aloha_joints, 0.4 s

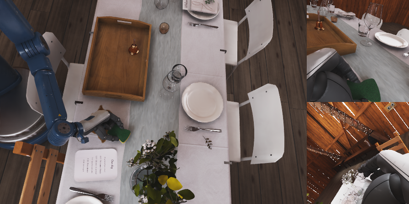R joints 9 15 -13 126 13 -48 90, 742 -88 402, 54 82 -17, 84 -55 1, 136, tips 21 -15 175, 30 148 177, 6 149 178, -18 150 173, -40 147 146. L joints 12 6 -17 88 -46 -95 143, 730 367 24, 63 31 -71, 46 -89 1, 17, tips 22 -39 177, 21 -92 179, 9 -63 91, -14 -59 81, -31 -59 73. Torso joints 464. Camera 930 240 1101, -18 31 -93, 65 75 12
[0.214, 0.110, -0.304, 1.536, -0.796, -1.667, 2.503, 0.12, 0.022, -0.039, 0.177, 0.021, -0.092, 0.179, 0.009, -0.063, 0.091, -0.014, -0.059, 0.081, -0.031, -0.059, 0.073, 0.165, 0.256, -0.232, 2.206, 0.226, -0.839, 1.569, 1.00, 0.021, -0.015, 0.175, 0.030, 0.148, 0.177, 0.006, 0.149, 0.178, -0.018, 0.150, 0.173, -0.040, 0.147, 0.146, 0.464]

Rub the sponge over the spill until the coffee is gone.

[0.312, -0.036, -0.277, 1.368, -0.907, -1.833, 2.655, 0.04, 0.022, -0.043, 0.177, 0.022, -0.087, 0.178, 0.009, -0.062, 0.100, -0.014, -0.058, 0.088, -0.029, -0.057, 0.079, 0.165, 0.257, -0.231, 2.207, 0.227, -0.839, 1.569, 1.00, 0.021, -0.015, 0.175, 0.030, 0.148, 0.177, 0.006, 0.149, 0.178, -0.018, 0.150, 0.173, -0.040, 0.147, 0.146, 0.464]
